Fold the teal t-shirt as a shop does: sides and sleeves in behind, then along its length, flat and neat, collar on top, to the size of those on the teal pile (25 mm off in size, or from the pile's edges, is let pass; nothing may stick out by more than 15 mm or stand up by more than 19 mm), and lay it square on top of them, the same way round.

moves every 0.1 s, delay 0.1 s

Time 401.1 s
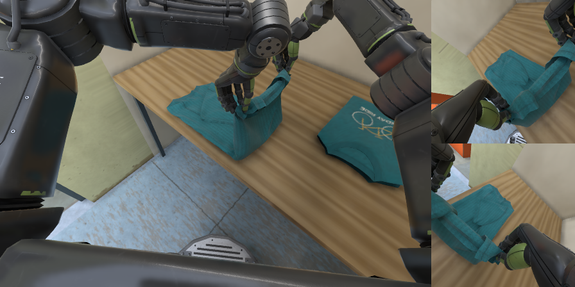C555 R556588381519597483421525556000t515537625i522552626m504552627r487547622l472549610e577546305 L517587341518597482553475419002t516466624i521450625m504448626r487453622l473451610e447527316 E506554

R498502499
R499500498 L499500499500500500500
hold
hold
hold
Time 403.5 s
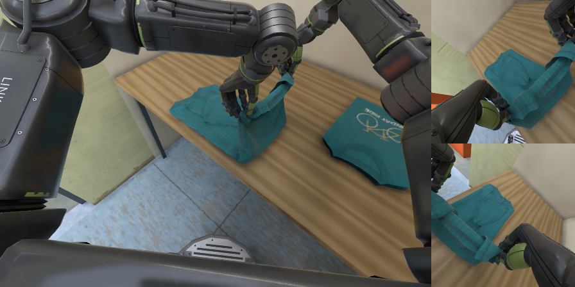C555 R560588378519597482420526555000t515537625i522552626m504552627r487547622l472549610e584548303 L521588337519597483554475420002t516466624i521450625m504448626r487453622l473451610e450528317 E506554

R507499491 L508499491 B507512497
R507498490500499499500e512497494 L508498490500499500500 B508512497
R507498490e511498494 L508498490 B509512497
R508498491500499500500 L509499490 B509513497
R508500491 L509500490500499500500 B509514497
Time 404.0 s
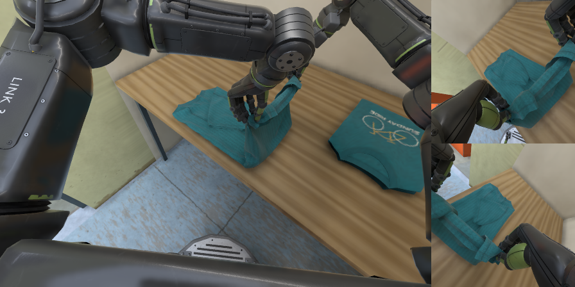C555 R564588373520597483420526554000t515537625i522552626m504552627r487547622l472549610e591548299 L526587332519597483554475420002t516466624i521450625m504448626r487453622l473451610e455527317 E506554

R508499490 L509499490 B509514497
R508498489500499500500 L509498489 B509514497
R509498489 L509498489 B509514496
R508499490 L509499489500499500500 B509514496
R508499491 L509499490 B508514497
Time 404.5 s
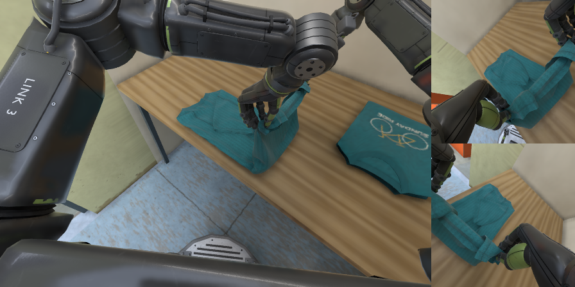C555 R569588369520597483419526553000t515537625i522552626m504552627r487547622l472549610e597549295 L531587327519597483555475420002t516466624i521450625m504448626r487453622l473451610e460527315 E506554

R508499491500499500500 L509499490 B508513497
R508498490 L509499489 B509513497
R508498491 L509499490500499499500 B509512497
R507499492 L508499492 B508512497
R506499492500499500500 L507499492 B507511497
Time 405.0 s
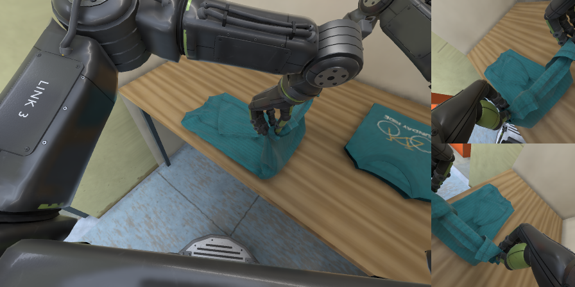C555 R574588364520597483419526552000t515537625i522552626m504552627r487547622l472549610e603550291 L537587322520597483556475421002t516466624i521450625m504448626r487453622l473451610e466527314 E506554

R506499492 L506499491 B506511498
R506498492 L506499492500499500500 B506510498
R505498493 L506499493 B506509498
R504499495 L505499494 B505507498
R504499496 L504499495 B504507498
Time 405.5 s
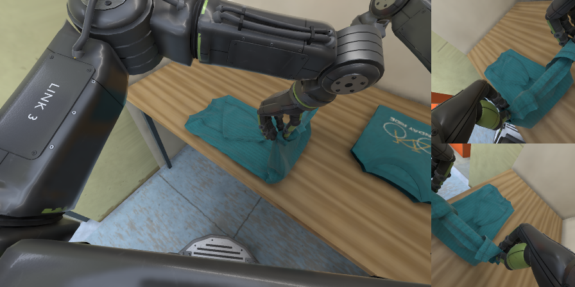C555 R578588361520597484418525552000t515537625i522552626m504552627r487547622l472549610e607551288 L540588319520597483557475422002t516466624i521450625m504448626r487453622l473451610e470528312 E506554

R504498495 L503498495 B504506499
R502498495500499499500 L502498495 B503505499
L501499497 B502503499
R500499498 L501499498 B501502499
L500499498
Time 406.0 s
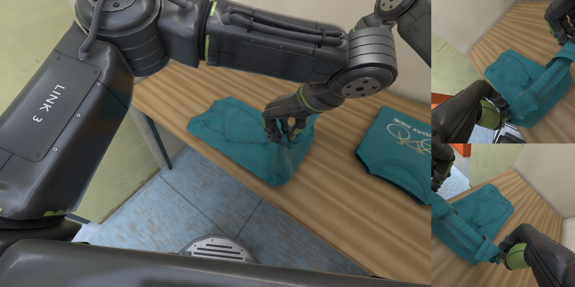C555 R580588359520597483418526551000t515537625i522552626m504552627r487547622l472549610e609551287 L543587317520597483557475422002t516466624i521450625m504448626r487453622l473451610e473528311 E506554

hold
hold
hold
hold
hold
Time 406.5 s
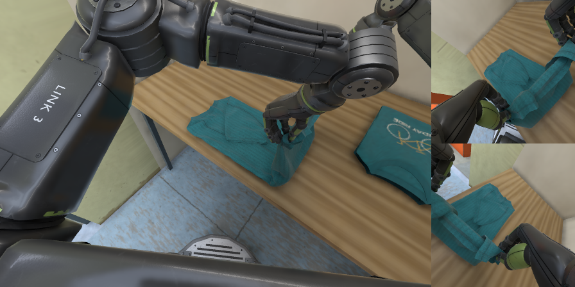C555 R580588359520597483418526551000t515537625i522552626m504552627r487547622l472549610e608551287 L543587317520597483557475422002t516466624i521450625m504448626r487453622l473451610e472528311 E506554

hold
B501501500
B505509500
B511522500
B517536500
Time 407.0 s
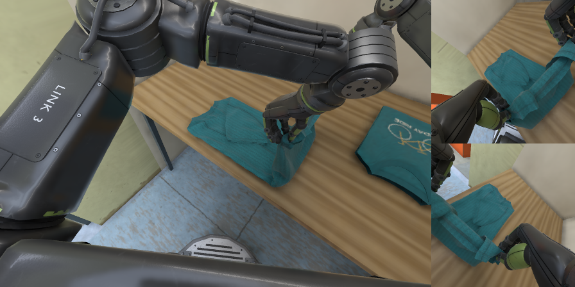C555 R579588359520597484418525551000t515537625i522552626m504552627r487547622l472549610e606551288 L542588317519597484557475422002t516466624i521450625m504448626r487453622l473451610e470528313 E506554

B522545500
B524549500
B524548500
B520540500
B514528500
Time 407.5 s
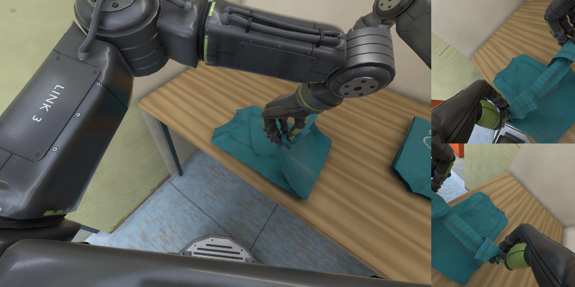C555 R580588359521596483418527551000t515537625i522552626m504552627r487547622l472549610e612551285 L543588317521596483557474422002t516466624i521450625m504448626r487453622l473451610e476528309 E506554

B507513500
hold
hold
hold
hold
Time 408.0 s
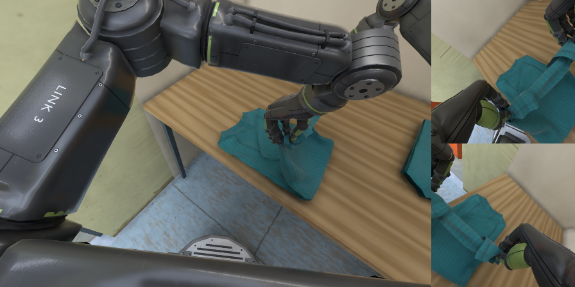C555 R580588359520597484418526551000t515537625i522552626m504552627r487547622l472549610e608551287 L543587316520597483557475422002t516466624i521450625m504448626r487453622l473451610e472528312 E506554

hold
hold
hold
hold
hold
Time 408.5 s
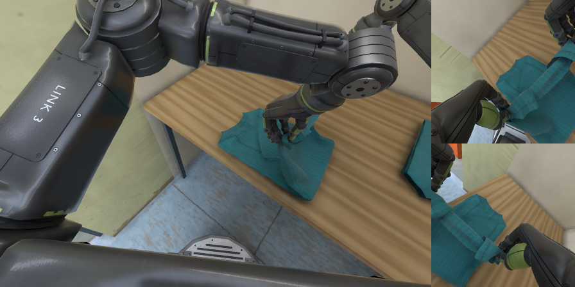C555 R580588359520596483418526551000t515537625i522552626m504552627r487547622l472549610e609551286 L543588316520597483557474422002t516466624i521450625m504448626r487453622l473451610e473528311 E506554

hold
hold
hold
hold
hold
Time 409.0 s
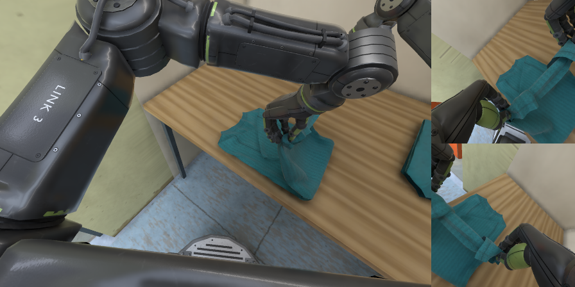C555 R580588359520597483418526551000t515537625i522552626m504552627r487547622l472549610e608551287 L543588317520597483557475422002t516466624i521450625m504448626r487453622l473451610e472528311 E506554

R498500500 L498501500
R497502501 L496503501
R494506502499500499500 L493506503499500499500
R493508503 L492508504
R492510505499500499500 L490511506499500499500
R491512506 L489512507e489515508
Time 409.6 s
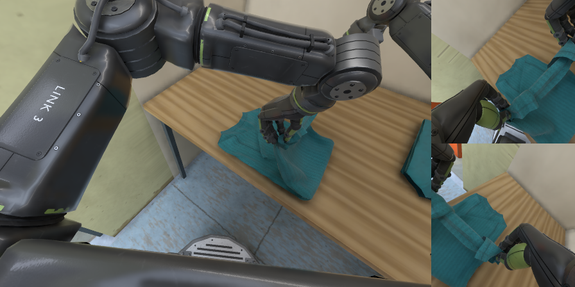C555 R578591360521596482418527551000t515537625i522552626m504552627r487547622l472549610e606552289 L540591318521596482557473422002t516466624i521450625m504448626r487453622l473451610e469530314 E506554

R490514507499500499500 L489513507499500499500e488520509
R490514507499500498500 L488514507499500498500e487517508
R490514506 L488515508e487512506
R490513506500500499500 L488514507499500499500e489511505
R490513506499499499500 L488514507499499499500e487517506
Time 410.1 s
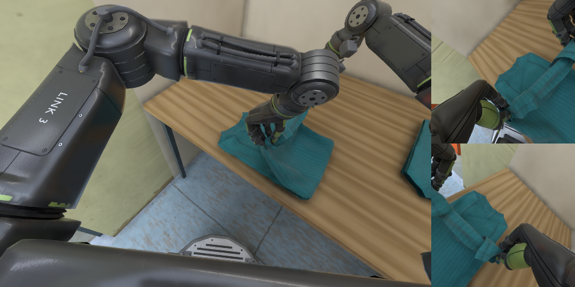C555 R573600364523595480419530550000t515537625i522552626m504552627r487547622l472549610e601555293 L535599323523595481557471423002t516466624i521450625m504448626r487453622l473451610e462538317 E506554

R490514506499499498500 L489514507498499498500
R490515506499499498500 L488514508498499498500
R490514506498499499500 L488514508499499499500
R490513506498498499500 L488515507499498499500
R491513505499498498500 L489514507498498499500e487517503
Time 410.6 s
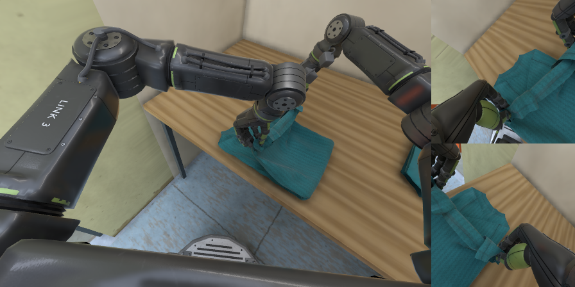C555 R568608368525594478419533548000t515537625i522552626m504552627r487547622l472549610e593558298 L529608328525594478557467425002t516466624i521450625m504448626r487453622l473451610e456546320 E506554

R491513505499499498500 L489513507498499498500
R491513505499499499500 L490512507499499498500
R493511504499499499500 L491511505499499499500
R495507502499499499500 L492508504499499500500
R496505501 L495505502
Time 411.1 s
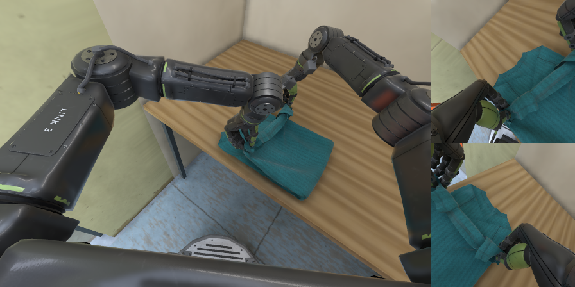C555 R565616372528593476418536545000t515537625i522552626m504552627r487547622l472549610e585561302 L524616331528593476558464427002t516466624i521450626m504448626r487453622l473451610e450552321 E506554

R497503500 L496503501
R498501500
R498499499
L499499499
hold
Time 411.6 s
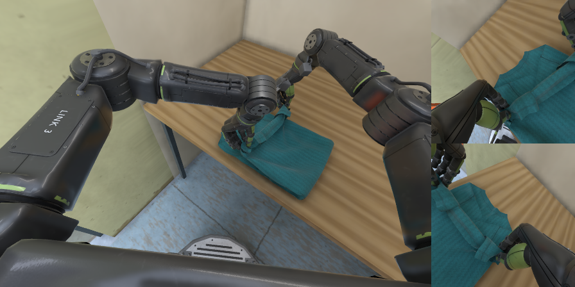C555 R564618372528593476418536544000t515537625i522552626m504552627r487547622l472549610e583561302 L523617332528593476559464428002t516466624i521450626m504448626r487453622l473451610e450553321 E506554

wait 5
L499499499500500499500
hold
hold
hold
hold
R498500499 L499500499
R497502500 L498502500
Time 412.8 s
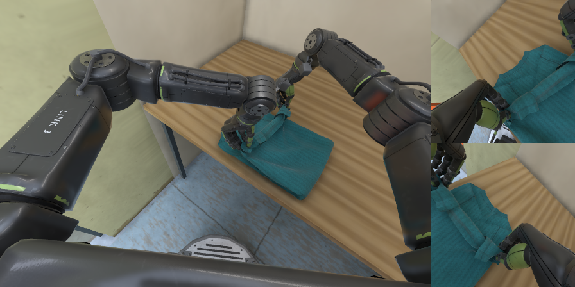C555 R564618372528593476418536544000t515537625i522552626m504552627r487547622l472549610e583561302 L523617332529593476558463428002t516466624i521450626m504448626r487453622l473451610e449553321 E506554

R496505501 L498505500
R495507501501500500500 L497507500500499501500
R494508501 L497508500
R494507502501501501500 L498507501501500500500
R494507502 L497507501501500500500
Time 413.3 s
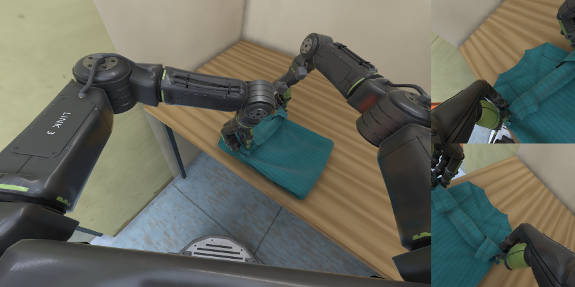C555 R562621374528593477418536545000t515537625i522552626m504552627r487547622l472549610e581563303 L523621333528593476559464428002t516466624i521450626m504448626r487453622l473451610e450555321 E506554

R495507501501500500500 L497508500
R495506501501500500500 L497507500501500501500
R496505501 L498506500
R496504500501500500500 L499503500
R497502499 L499502499
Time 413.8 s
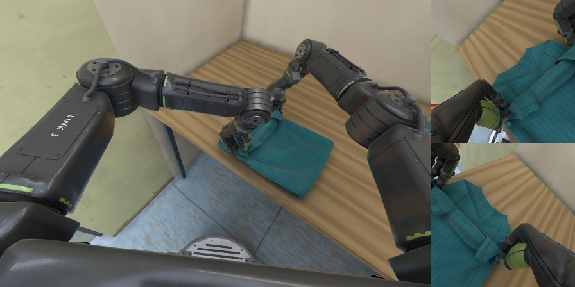C555 R560626375527594477418535546000t515537625i522552626m504552627r487547622l472549610e577565304 L522625333527594478560466427002t516466624i521450626m504448627r487453622l473451610e450557321 E506554

hold
hold
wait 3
Rt506545475i496473487m502485492r500501500l500501500 Lt505458478i497525487m501515492r500499500l499499500
Rt503527488i498489495m501497496r499509501l497509501 Lt502473489i499510495m500502497r499491501l499494501
Rt500496499i499512500m501513500r499520501l498523501 Lt500501499i500486500m500489498r499479502l497480501
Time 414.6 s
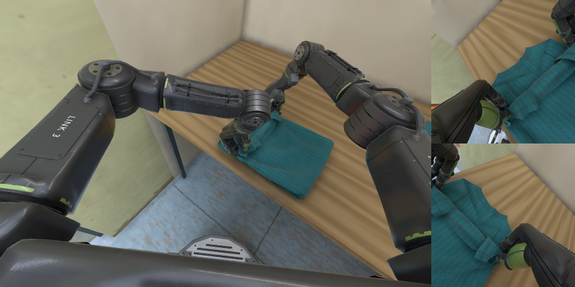C555 R559626376527594478418534546000t515537625i522552626m501551626r487548622l472550610e577565304 L522626333527594478560466427002t516466624i521450626m503448626r487452622l472450610e450558321 E506554

Rt500479499i499525499m501526500r499527500l501529500 Lt499519500i499475500m501476500r500473501l499472500
Rt500473500i500525499m501521499r501520499 Lt499524500i499477499m501480499r501482499l501477499
Rt500481500m501515499 Li499483499m500484499r501492498
Rt500494499i500505499m501505499r501505499l501503499 Lt500506500i500493499m500493499r500494498l502495499
Rt500499500 Li500498500m500497500r500495499l501498499
